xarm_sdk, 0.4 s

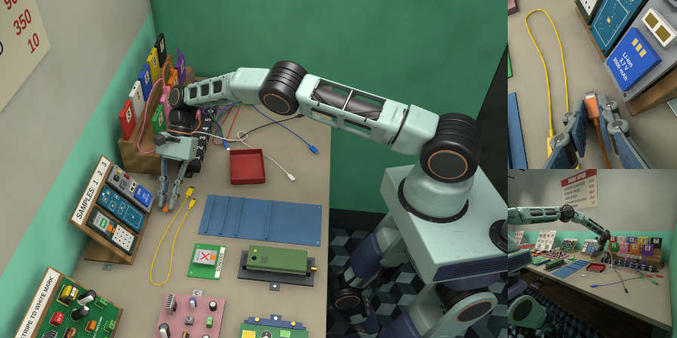R 616 -277 24, 29 57 -77, 89 -46 0, 15. Base. Camera 547 647 1044, -13 -69 -71, -98 18 0
arm.set_servo_cartesian([616.4, -277.1, 23.6, -179.8, -39.6, 62.3])
arm.set_gripper_position(94)
base.move(0.0, 0.0, 0.0)

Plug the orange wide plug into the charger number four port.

arm.set_servo_cartesian([615.6, -276.3, 24.9, -179.6, -39.5, 62.2])
arm.set_gripper_position(0)
base.move(-0.1, -0.1, 0.0)
